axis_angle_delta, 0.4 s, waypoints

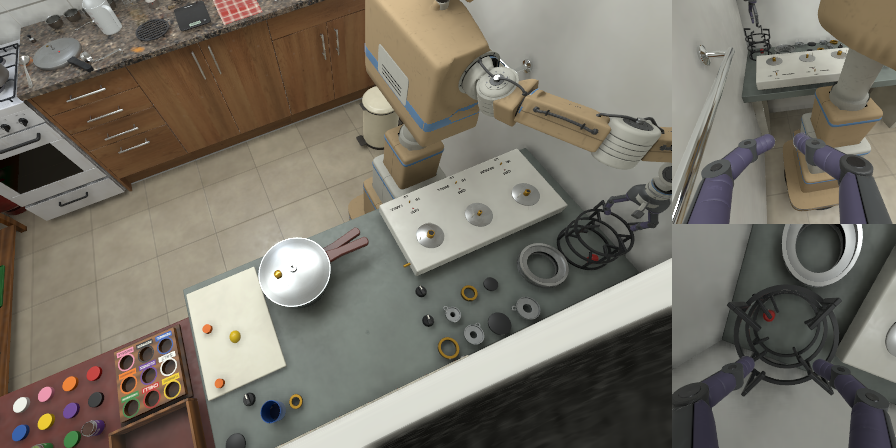R 324 -638 1006, 1 -2 -100, -33 94 -2, 60, tips 0 -39 146, 0 38 147. L 264 250 1088, -10 -84 -53, -99 12 0, 18, tips 0 18 146, 0 -17 147. Base. Camera -576 -782 1970, 11 46 -88, 92 -39 -8

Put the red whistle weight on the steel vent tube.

right position: 0.0 -0.1 -15.4; rotation: 0.51 0.36 0.78 2.9; gripper: 6.0; thumb: 0.0 0.0 0.1; index: 0.0 0.0 0.0
left position: 0.1 0.0 0.0; gripper: 1.8; thumb: 0.0 0.0 0.0; index: 0.0 0.0 0.0
base: 0.0 0.0 0.0
